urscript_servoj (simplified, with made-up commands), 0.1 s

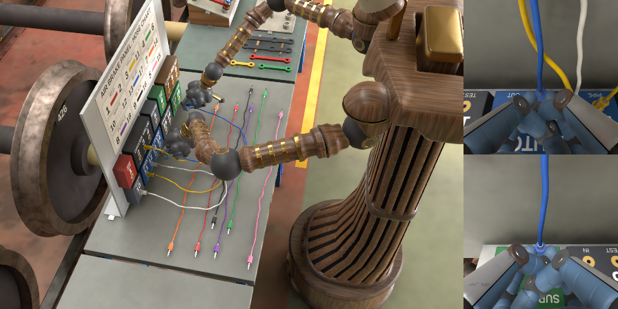R joints 36 91 -124 89 56 -43 31, 849 -232 68, 49 0 -87, 62 70 35, 0, tips 0 28 135, -29 2 101, 4 16 175, -17 -4 175. L joints 25 82 -112 85 51 -57 33, 850 77 69, 49 0 -87, -61 71 -35, 0, tips 0 -28 135, -30 -2 100, 4 -16 175, -16 4 174. Torso joints 436. Base. Camera 221 1337 1705, 17 -62 -77, -98 -22 -4
right: servoj([0.6338, 1.5841, -2.1556, 1.5593, 0.9833, -0.7546, 0.5412])
right: rq_move(255)
right: set_thumb([0.000, 0.028, 0.135])
right: set_index([-0.029, 0.002, 0.101])
right: set_middle([0.004, 0.016, 0.175])
right: set_ring([-0.017, -0.004, 0.175])
left: servoj([0.4442, 1.4272, -1.9602, 1.4865, 0.8935, -0.9931, 0.5755])
left: rq_move(255)
left: set_thumb([0.000, -0.028, 0.135])
left: set_index([-0.030, -0.002, 0.100])
left: set_middle([0.004, -0.016, 0.175])
left: set_ring([-0.016, 0.004, 0.174])
set_torso([0.436])
set_base([0.000, 0.000, 0.0000])

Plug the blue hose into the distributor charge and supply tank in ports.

right: servoj([0.6470, 1.5594, -2.1479, 1.5711, 0.8628, -0.7557, 0.6139])
right: set_thumb([0.000, 0.034, 0.122])
right: set_index([-0.025, 0.000, 0.114])
right: set_middle([-0.004, 0.005, 0.168])
right: set_ring([-0.005, 0.002, 0.168])
left: servoj([0.4515, 1.4152, -1.9697, 1.5031, 0.8095, -0.9824, 0.6209])
left: set_thumb([0.000, -0.035, 0.121])
left: set_index([-0.025, 0.000, 0.113])
left: set_middle([-0.004, -0.004, 0.167])
left: set_ring([-0.004, -0.004, 0.167])
